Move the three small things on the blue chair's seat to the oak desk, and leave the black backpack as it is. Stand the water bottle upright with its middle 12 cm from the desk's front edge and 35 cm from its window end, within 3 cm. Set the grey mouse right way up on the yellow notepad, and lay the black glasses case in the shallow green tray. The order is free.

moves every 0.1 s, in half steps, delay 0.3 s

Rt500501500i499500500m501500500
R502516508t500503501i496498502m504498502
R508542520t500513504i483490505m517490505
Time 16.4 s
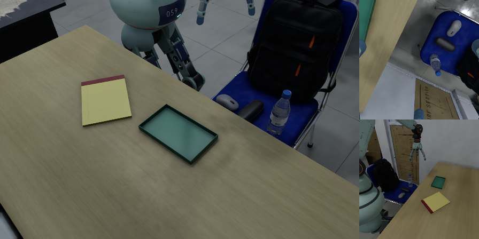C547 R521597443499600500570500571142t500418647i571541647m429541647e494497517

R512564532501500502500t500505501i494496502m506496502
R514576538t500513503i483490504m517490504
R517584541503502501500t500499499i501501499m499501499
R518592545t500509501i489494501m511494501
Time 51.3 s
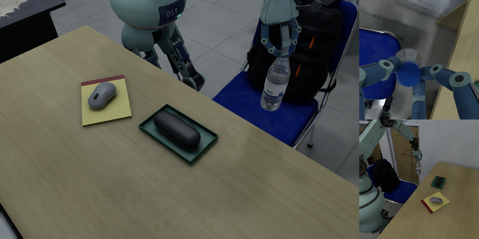C547 R562620425519594472416501446019t500465646i507504644m492504644e511514504

R444448427498512501500
R441456424498512501500i498491497
R437466419498512501500
R438476421498512501500
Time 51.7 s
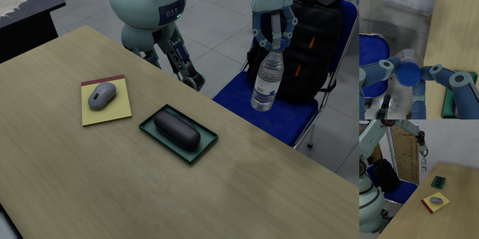C547 R551606410516594470411500454019t500465646i507504644m492504644e505514501

R442488422498512501500
R447498424498512501500
R455510430498510501500
R464518440497508499500
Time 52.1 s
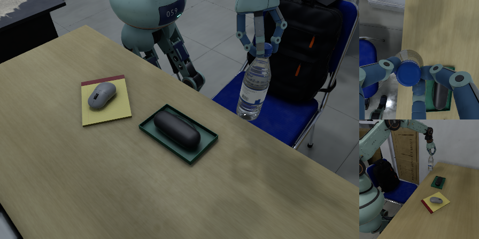C547 R537599393513594468408500462019t500464646i508504644m492504644e500520493

R477528455
R489534466497504499500t500516494i498492497m508489492
R497532478
R500526487
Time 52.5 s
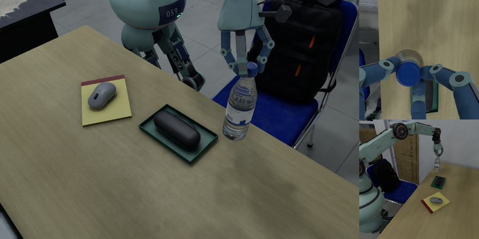C547 R527601378510594466405499469019t500464646i508504644m492504644e496535482

R500512494
hold
R500496500499500498500
R501496502m508488493
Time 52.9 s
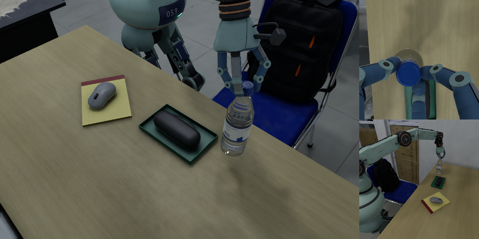C547 R526609372510593465404500471019t500465646i508504644m492504644e496546478

hold
R501496502t500515495i499493498m507489494
R504500499t500513496i500494499m505491495
R506502498t500512496i501495499m505492495
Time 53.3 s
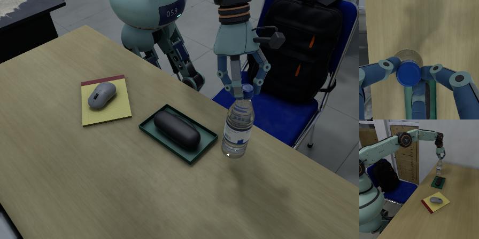C547 R526609372511593465404500471019t500464646i508504644m492504644e496547478

R508504498t500511497m504493496
R508504498i501496499
R508504498t500509498i501497500m502495497
R506506498
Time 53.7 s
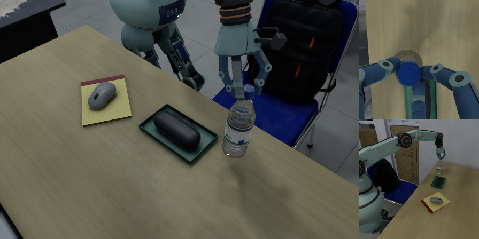C547 R527610372511593465404500471020t500464646i508504645m492504645e496548477

R502506499
R500506500m503494497
R500508500
R501508502
